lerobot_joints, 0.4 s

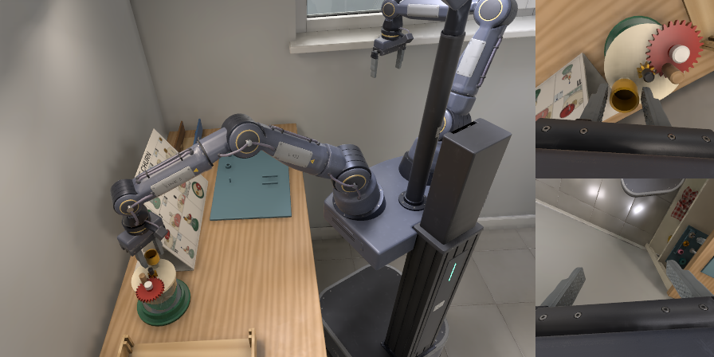R joints 2 4 15 98 -21 83 16, 381 -230 338, 0 0 -100, 0 100 0, 110. L joints 67 39 -24 46 13 77 -63, 172 780 165, 0 0 -100, -37 93 0, 44. Torso joints 580. Base. Camera -600 794 1001, 68 -34 -65, -50 -86 -7
{"right_j1.pos": 1.8, "right_j2.pos": 3.8, "right_j3.pos": 14.6, "right_j4.pos": 98.2, "right_j5.pos": -20.6, "right_j6.pos": 83.3, "right_j7.pos": 16.2, "right_grip.pos": 100, "left_j1.pos": 67.4, "left_j2.pos": 39.2, "left_j3.pos": -23.9, "left_j4.pos": 46.1, "left_j5.pos": 13.0, "left_j6.pos": 77.1, "left_j7.pos": -62.5, "left_grip.pos": 40, "t1.pos": 580.0, "forward.pos": 0.0, "left.pos": 0.0, "turn_left.pos": 0.0}

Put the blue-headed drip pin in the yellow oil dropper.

{"right_j1.pos": 1.8, "right_j2.pos": 3.8, "right_j3.pos": 14.5, "right_j4.pos": 98.2, "right_j5.pos": -20.6, "right_j6.pos": 83.2, "right_j7.pos": 16.2, "right_grip.pos": 100, "left_j1.pos": 67.4, "left_j2.pos": 38.6, "left_j3.pos": -24.0, "left_j4.pos": 45.4, "left_j5.pos": 12.8, "left_j6.pos": 78.4, "left_j7.pos": -62.4, "left_grip.pos": 40, "t1.pos": 580.1, "forward.pos": 0.1, "left.pos": 0.0, "turn_left.pos": 0.0}
